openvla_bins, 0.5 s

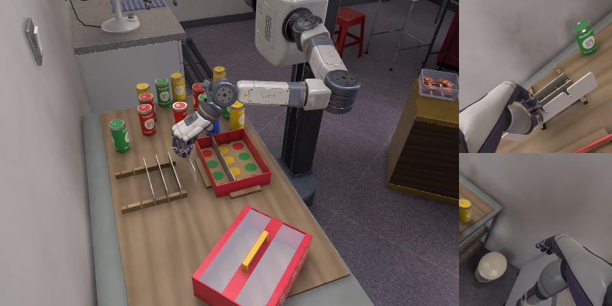R -286 -624 1496, 0 75 66, -94 23 -26, 96, tips 15 -12 123, 21 106 124, 4 106 125, -13 107 122, -28 104 102. L -131 -4 1055, -7 79 61, 94 -15 31, 0, tips 15 -41 124, 24 -53 125, 7 -53 126, -10 -41 58, -22 -40 52. Camera 1649, 0 -75 -66

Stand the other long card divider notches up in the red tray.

128 128 128 128 128 128 255 128 128 128 128 128 128 128 128 128 128 128 128 128 128 128 217 107 153 124 129 127 0 128 128 128 128 128 128 128 128 128 128 127 127 128 128 128
